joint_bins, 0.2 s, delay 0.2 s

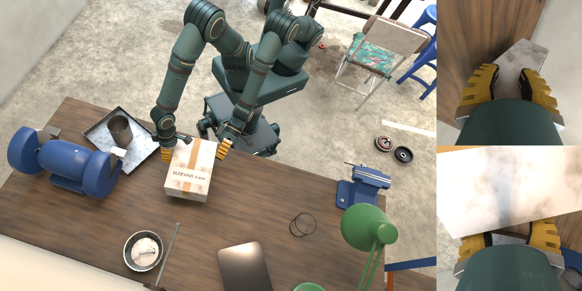R joints 40 14 -30 119 22 27 -140, 257 -568 105, 20 0 -98, 78 -61 16, 60. L joints -73 69 -13 105 8 -36 101, 355 -399 98, 47 -74 -48, 39 -31 87, 36. Torso joints 160. Camera 748 -719 1124, -38 29 -88, 47 88 9

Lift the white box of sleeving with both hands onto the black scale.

110 137 124 114 124 134 149 175 146 129 131 113 109 139 130 99 129
